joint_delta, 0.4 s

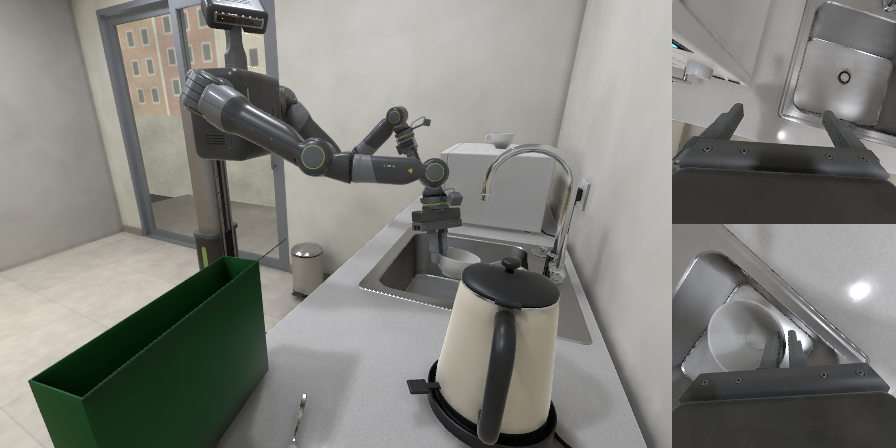R joints 61 7 28 -4 -80 63, 737 -241 1006, 16 -22 -96, -82 -58 0, 11. L joints 41 12 96 12 -110 11, 648 236 1148, 43 0 -90, 0 -100 0, 110. Torso joints 886. Camera 712 -1007 1342, -28 90 -32, 95 30 -1

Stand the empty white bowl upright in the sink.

R469462496503588586497 L500499510496504500500
